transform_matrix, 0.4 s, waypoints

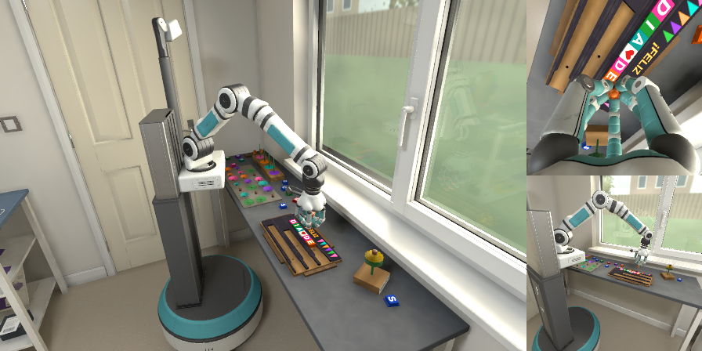R 495 -405 117, -2 11 -99, 100 -6 -3, 16, tips 0 -17 146, 15 -5 146, 9 13 146, -9 13 146, -16 -5 146. Base. Camera 253 -1343 776, 7 90 -42, 99 -10 -6
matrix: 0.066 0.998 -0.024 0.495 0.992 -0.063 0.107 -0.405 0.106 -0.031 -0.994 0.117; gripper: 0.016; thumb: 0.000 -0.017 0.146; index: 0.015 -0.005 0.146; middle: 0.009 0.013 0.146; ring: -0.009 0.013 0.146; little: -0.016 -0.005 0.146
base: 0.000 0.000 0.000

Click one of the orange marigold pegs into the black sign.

matrix: 0.066 0.998 -0.021 0.502 0.993 -0.064 0.097 -0.443 0.096 -0.027 -0.995 0.069; gripper: 0.001; thumb: 0.000 0.003 0.134; index: -0.013 0.004 0.125; middle: -0.007 -0.010 0.126; ring: 0.007 -0.011 0.127; little: 0.012 0.002 0.126
